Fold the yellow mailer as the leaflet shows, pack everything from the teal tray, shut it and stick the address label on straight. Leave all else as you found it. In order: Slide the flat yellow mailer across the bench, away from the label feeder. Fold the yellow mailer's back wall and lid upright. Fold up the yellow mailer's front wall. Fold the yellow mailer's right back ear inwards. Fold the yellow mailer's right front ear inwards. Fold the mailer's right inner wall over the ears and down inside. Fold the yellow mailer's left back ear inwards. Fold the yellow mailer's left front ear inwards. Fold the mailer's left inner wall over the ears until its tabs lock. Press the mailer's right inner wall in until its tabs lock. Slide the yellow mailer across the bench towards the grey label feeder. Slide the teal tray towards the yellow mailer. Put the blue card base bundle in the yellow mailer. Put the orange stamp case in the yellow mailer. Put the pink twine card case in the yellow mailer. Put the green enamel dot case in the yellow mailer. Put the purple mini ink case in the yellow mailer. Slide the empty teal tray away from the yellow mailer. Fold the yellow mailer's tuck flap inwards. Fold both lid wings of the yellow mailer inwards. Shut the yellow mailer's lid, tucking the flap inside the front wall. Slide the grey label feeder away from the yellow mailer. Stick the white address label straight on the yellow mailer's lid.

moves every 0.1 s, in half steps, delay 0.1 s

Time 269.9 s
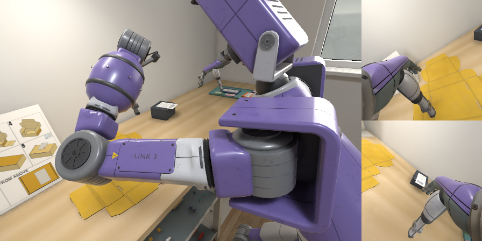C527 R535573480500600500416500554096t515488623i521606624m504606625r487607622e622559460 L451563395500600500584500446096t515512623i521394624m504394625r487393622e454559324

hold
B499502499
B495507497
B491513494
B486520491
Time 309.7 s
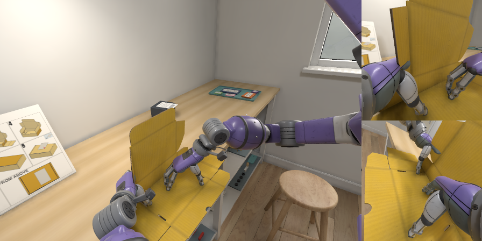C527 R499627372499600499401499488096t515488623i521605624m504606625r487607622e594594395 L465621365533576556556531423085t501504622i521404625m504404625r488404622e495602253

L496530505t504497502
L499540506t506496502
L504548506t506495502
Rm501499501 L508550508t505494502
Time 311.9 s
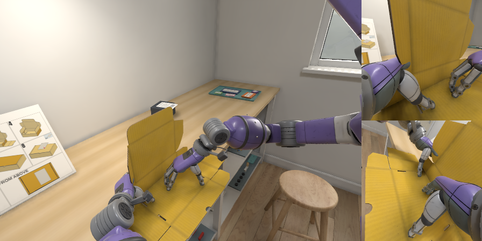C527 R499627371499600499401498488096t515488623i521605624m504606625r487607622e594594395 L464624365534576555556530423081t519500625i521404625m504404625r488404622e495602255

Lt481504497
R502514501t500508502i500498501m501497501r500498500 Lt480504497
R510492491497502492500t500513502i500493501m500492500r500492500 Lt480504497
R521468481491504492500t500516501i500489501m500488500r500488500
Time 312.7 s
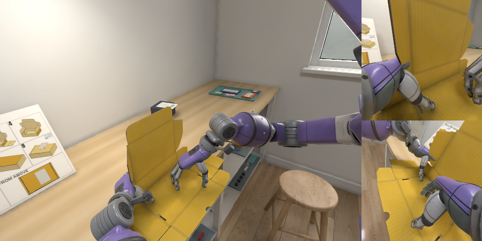C527 R506620363499598480400499500072t515504624i521590625m504593625r488592622e598595396 L464624365534576555557530423082t519501625i521404625m504404625r488404622e495602255

R534498445436540501500t500507500i500498500m500501500
R536498441435540501500t500501500i500499500m500498500r500499500 Lt479504496
R538500442435540501500 Lt478504496
R538500442436540501500
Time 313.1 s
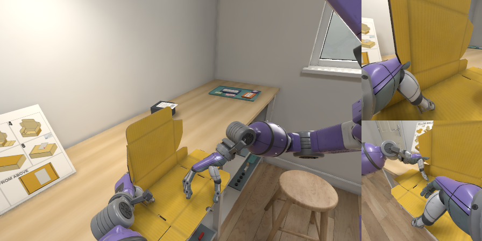C527 R513618349487578439404505528066t515508625i521588626m504590625r488589622e612605390 L464624365535576555557530423083t518502624i521404625m504404625r488404622e495602255

R539502438435540501500e582544439 Lt478503497
R537502439436540501500t500499500 Lt477502497
R533508442436540501500
R531518448435540501500 Lt476502496
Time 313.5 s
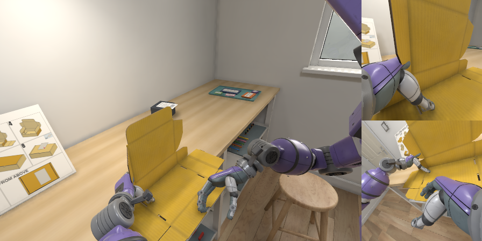C527 R521617336465545418415522548067t515506625i521588626m504588625r488589622e629614377 L464624365535576555557530423082t518502624i521404625m504404625r488404622e495602255

R521540466437540499500
R511560483437540499500
R498568499441538501500
R485562509449532502500 Lt476502496
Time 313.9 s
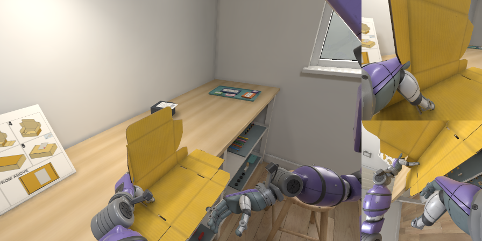C527 R525624328437501422433550555067t515506625i521588626m504588625r488589622e646621349 L464624365535576555557530423082t517501624i521404625m504404625r488404622e495602255

R468542523468520499500
R453518534487508499500
R453490534510502502500
R465474522525500506500
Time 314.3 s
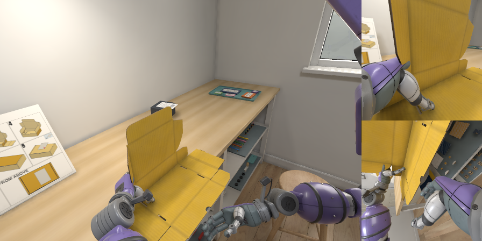C527 R519630333428486432439559552067t515506625i521588626m504588625r488589622e643623347 L464624365535576555557530423082t517501624i521404625m504404625r488404622e495602255

R476464511544498510500
R477458503559498514500
R470456505556504517500
R461456510546512520500
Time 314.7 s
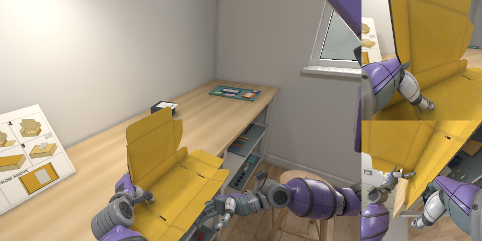C527 R513624335429501429435539566068t515506625i520589625m504588625r488589622e637625347 L464624365535576555557529423082t517501624i521404625m504404625r488404622e495602255

R460456518537512516500 Lt476502496
R462456523533508510500
R462462529532500501500i502502500 Lt476504496
R459472535535494493500
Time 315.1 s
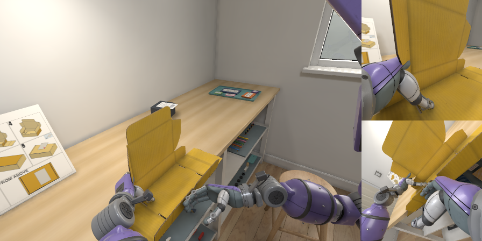C527 R505615339423514437438511578066t515506625i521588626m503586626r488589622e627628341 L464624365534576555557530423080t517499625i521404625m504404625r488404622e495603255

R463492541540490487500i500500499m502503500 Lt476506495
R469512541539488484500i499500500m501504500
R480516531529492488500r500505500 Lt475507495
R490510518m499500500r499507500
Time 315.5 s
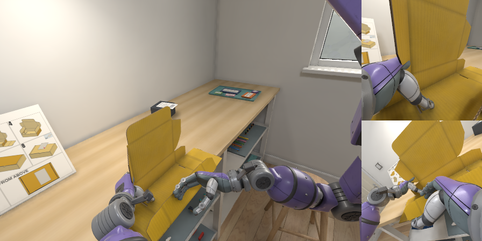C527 R500614345429534439434498575067t515506625i521588625m505588626r488584622e620627352 L464624365534576555557530424080t517500624i521404625m504404625r488404622e495603255

hold
Rr499508499
hold
Rr498508499 Lt475507495
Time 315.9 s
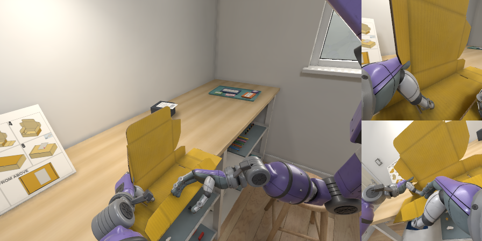C527 R499615346430539440433495574068t515506625i521588626m504589626r488586622e619626355 L464624365534576555557530424080t517500625i521404625m504404625r488404622e495603255

Rr498508499 Lt475508494
R499504502498500499500
R519498486482502506500r498508499 Lt476509494
R544492469464502513500e559504462
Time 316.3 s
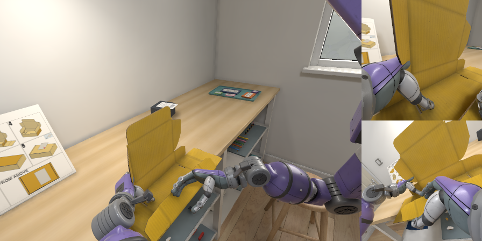C527 R499615346430539440433495574068t515506625i521588626m504589626r488588621e619626355 L464624366534576555557530424081t517500624i521404625m504404625r488404622e495603255

R562484461454504515500e579500453 Lt475508494
R568478468455504514500r499501500
R566466504466498507500r500499501 Lt474507494
R563454546480488502500r501495501
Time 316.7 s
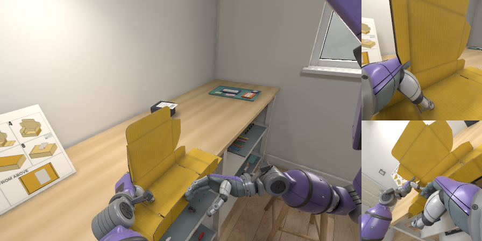C527 R511610339425514435435509576068t515506625i521588626m504588626r486595621e633627346 L464624366535576556557530424081t517501624i521404625m504404625r488404622e495603255

R561448571490482498500r501495501 Lt473507494
R559448575495482496500r501496500 Lt474507494
R554450573498482495500 Lt475507494
R547456568501480494500 Lt476507494
